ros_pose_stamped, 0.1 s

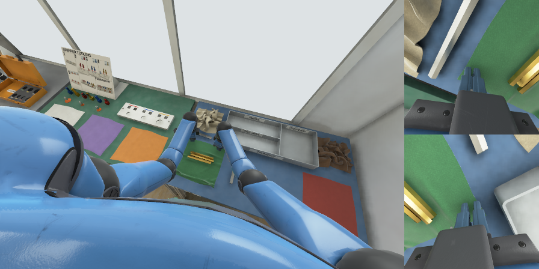R 530 36 25, 0 0 -100, 94 -35 0, 10. L 538 221 25, 0 0 -100, -95 -31 0, 4. Base. Camera 95 20 896, 49 15 -86, 29 -96 0
right_pose: {position: {x: 0.5297, y: 0.0361, z: 0.0249}, orientation: {x: -0.822, y: -0.569, z: 0.000, w: 0.000}}
right_gripper: {position: 0.0100}
left_pose: {position: {x: 0.5385, y: 0.2212, z: 0.0253}, orientation: {x: -0.809, y: 0.588, z: -0.001, w: 0.001}}
left_gripper: {position: 0.0040}
base: {forward: 0.0000, left: 0.0000, turn_left: 0.000}

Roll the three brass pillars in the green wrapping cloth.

right_pose: {position: {x: 0.5314, y: 0.0346, z: 0.0246}, orientation: {x: -0.862, y: -0.506, z: 0.000, w: 0.000}}
left_pose: {position: {x: 0.5403, y: 0.2228, z: 0.0259}, orientation: {x: -0.848, y: 0.530, z: -0.001, w: 0.001}}
left_gripper: {position: 0.0098}
base: {forward: 0.0000, left: -0.0001, turn_left: 0.000}
